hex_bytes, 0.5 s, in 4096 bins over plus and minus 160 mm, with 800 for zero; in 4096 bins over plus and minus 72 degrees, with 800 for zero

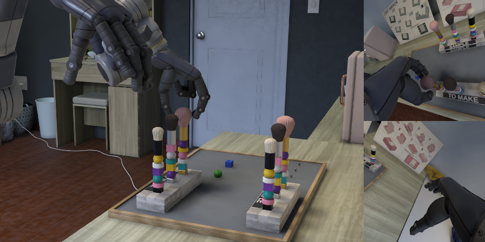R -102 100 703, 0 100 0, 92 0 -38, 96, tips 15 -12 123, 21 106 124, 4 106 125, -13 107 122, -28 104 102. L 3 222 1072, 0 100 0, -99 0 -14, 40, tips 15 -20 124, 24 -75 125, 6 -74 125, -10 -40 66, -21 -39 60. Base. Camera 1198, 0 22 98, 100 -1 0

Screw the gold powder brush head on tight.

8008008008008008000008008008008008008008008008008008008008008008007FB7F7807800800800B718027F9801801837802800864801800800800800800800800800800
